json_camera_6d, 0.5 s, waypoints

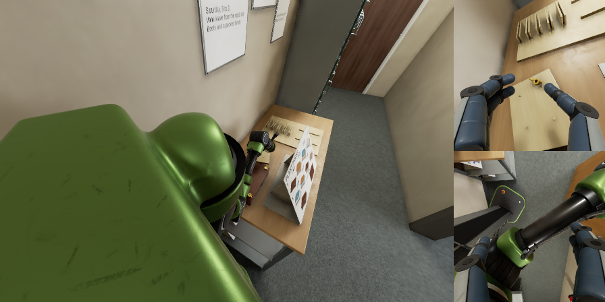R 284 299 -11, 1 69 72, 87 35 -35, 126, tips 0 -75 146, 12 74 147, -12 74 147. L 248 -55 958, 17 -18 97, 72 70 0, 47, tips 0 33 145, 12 -31 146, -12 -31 147. Base. Head 66 46. Camera 1555, 0 -70 -72
{"right": {"position": [0.284, 0.299, -0.011], "rotation": [0.490, -0.632, 0.600, 0.872, 0.345, -0.348], "gripper": 0.126, "thumb": [0.000, -0.075, 0.146], "index": [0.012, 0.074, 0.147], "middle": [-0.012, 0.074, 0.147]}, "left": {"position": [0.248, -0.055, 0.958], "rotation": [0.676, -0.694, -0.249, 0.717, 0.697, 0.003], "gripper": 0.047, "thumb": [0.000, 0.033, 0.145], "index": [0.012, -0.031, 0.146], "middle": [-0.012, -0.031, 0.147]}, "base": [0.000, 0.000, 0.000], "head": [1.152, 0.801]}

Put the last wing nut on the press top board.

{"right": {"position": [0.284, 0.299, -0.011], "rotation": [0.490, -0.632, 0.600, 0.872, 0.345, -0.348], "gripper": 0.126, "thumb": [0.000, -0.075, 0.146], "index": [0.012, 0.074, 0.147], "middle": [-0.012, 0.074, 0.147]}, "left": {"position": [0.254, -0.062, 0.987], "rotation": [0.308, -0.939, 0.151, 0.951, 0.298, -0.081], "gripper": 0.047, "thumb": [0.000, 0.033, 0.145], "index": [0.012, -0.031, 0.146], "middle": [-0.012, -0.031, 0.147]}, "base": [0.000, 0.000, 0.000], "head": [1.151, 0.801]}
